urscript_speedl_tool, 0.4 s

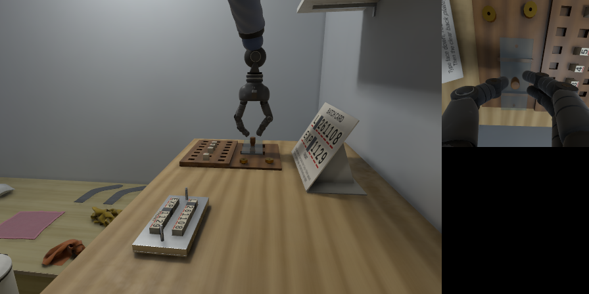R 118 230 1033, -1 100 0, -99 -1 16, 29, tips 0 -24 177, 15 22 178, -15 34 178. Base. Camera 1122, 0 27 96, 100 1 0

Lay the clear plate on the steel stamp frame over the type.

speedl(in_tool([-0.033, -0.008, -0.001, 0.01, -0.01, -0.02]), a=5)
rq_move(223)
set_thumb([0.000, 0.010, -0.002])
set_index([0.000, -0.006, -0.001])
set_middle([0.000, -0.005, -0.001])
set_base([0.000, 0.000, 0.000])
